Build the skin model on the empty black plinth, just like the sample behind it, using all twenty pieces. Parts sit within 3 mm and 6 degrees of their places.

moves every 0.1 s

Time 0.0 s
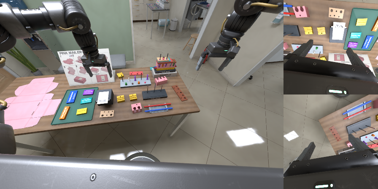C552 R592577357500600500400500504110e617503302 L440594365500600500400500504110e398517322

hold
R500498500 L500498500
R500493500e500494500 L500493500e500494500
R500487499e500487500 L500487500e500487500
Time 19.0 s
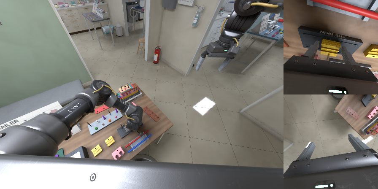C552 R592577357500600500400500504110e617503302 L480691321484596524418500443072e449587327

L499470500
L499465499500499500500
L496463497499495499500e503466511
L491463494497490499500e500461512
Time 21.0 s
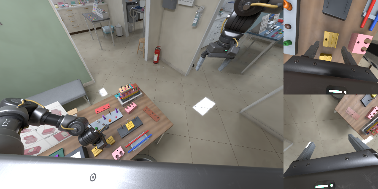C551 R592577358500600500400500504110e618503303 L439687294515598511561500421072e372586299

L498508499
L500504500501499500500
hold
hold
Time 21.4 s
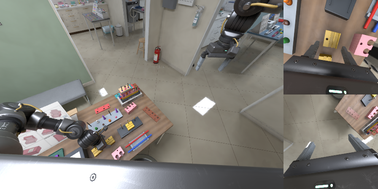C552 R592577357500600500400500504110e617503302 L437690293515598514566500424072e370588295

hold
L500504500
L500510500
L500515500
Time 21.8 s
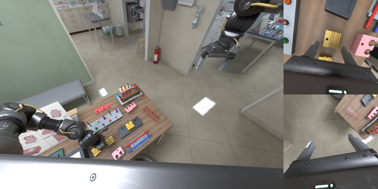C552 R592577357500600500400500504110e617503302 L437692293515598514565500424072e370589295

L500519500
L501519499
L500516500
L500510500
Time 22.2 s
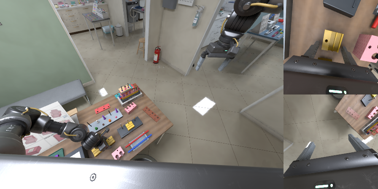C552 R592577357500600500400500504110e617503302 L437699293515598514565500424072e372594294

L500505500
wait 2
L500500500
L500500500500500500470
hold
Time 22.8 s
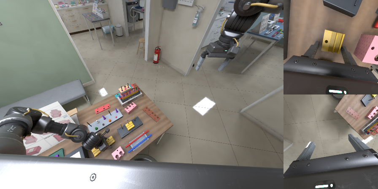C552 R592577357500600500400500504110e617503302 L437701293515598514565500424072e373594294

hold
hold
hold
hold
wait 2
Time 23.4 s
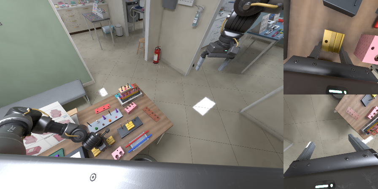C552 R592577357500600500400500504110e617503302 L437701293515598514565500424053e373594294

L500497500
L500492500
L500484500
L501477500e494486505
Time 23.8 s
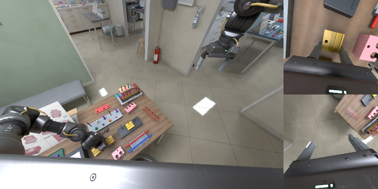C552 R592577357500600500400500504110e617503302 L437696293516598514565500424053e372593294

L503469503e496482510
L507466505e500481515
L513463510500501500500e509480523
L519461515500503500500e518477533
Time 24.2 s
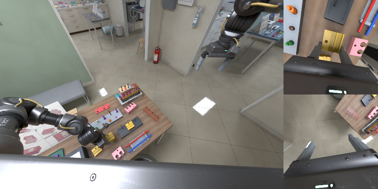C552 R592577357500600500400500504110e618503303 L441681296516598514565500424053e372585300

L523461519499503500500e527474540
L525462522499503501500e535471544
L528465525500504501500e540469543
L529471525500504501500e541471537
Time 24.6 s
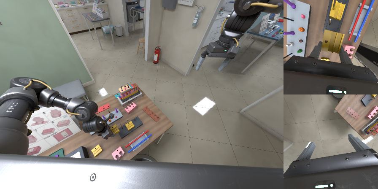C552 R592577357500600500400500504110e617503302 L450667304517598513561500421053e384573316

L528481523500503501500e536480528
L525489521500503500500
L518497515
L510501508500502500500
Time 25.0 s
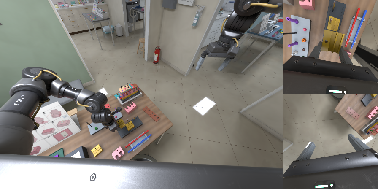C552 R592577357500600500400500504110e617503302 L461662313517598512558500418053e396567325

L505503503500501500500
L501502501
L500501500
hold
hold
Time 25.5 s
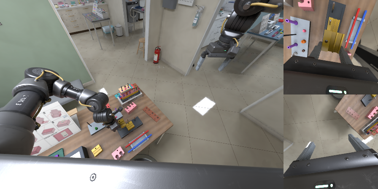C552 R592577357500600500400500504110e617503302 L462663314517598512557500418053e397568325

L500504500
L500508500
L499511500
L499511500
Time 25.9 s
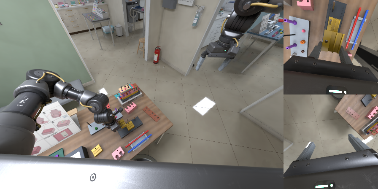C552 R592577357500600500400500504110e617503302 L462666314516598512557500418053e397570324

L500511499
L500511500
L500515500
L500519500
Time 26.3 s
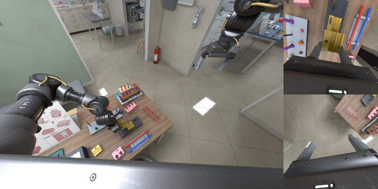C552 R592577357500600500400500504110e617503302 L461671314516598512557500418053e396575323

L500522499
L500523500
L500523500
L500523500e501514495
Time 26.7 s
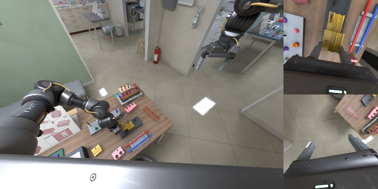C552 R592577357500600500400500504110e617503302 L462681314516598512557500418053e396582320

L500524499
L500524499
L500521500
L500518500
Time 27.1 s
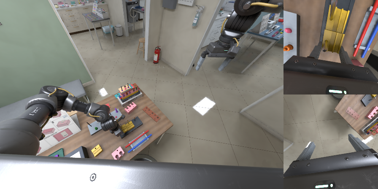C552 R592577357500600500400500504110e617503302 L462690313516598512557500418053e397588318

L500513499
L500507499
L500502500
hold
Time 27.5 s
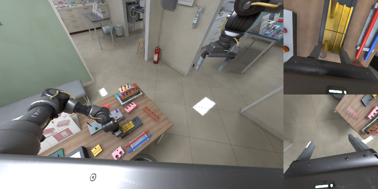C552 R592577357500600500400500504110e617503302 L462695313517598512557500418053e398591317

hold
L500500500500500500515
hold
hold
hold
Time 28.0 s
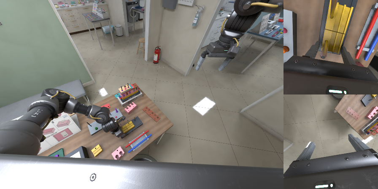C552 R592577357500600500400500504110e617503302 L462695313517598512557500418068e398591317

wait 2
L500496500
L500491500
L498485499
L495481496
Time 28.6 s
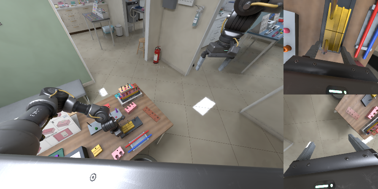C552 R592577357500600500400500504110e617503302 L461691313517598512557500418068e397589317

L487481490499499502500
L478485483498497503503
L469492475497497504500
L461497469496496504505e475493487
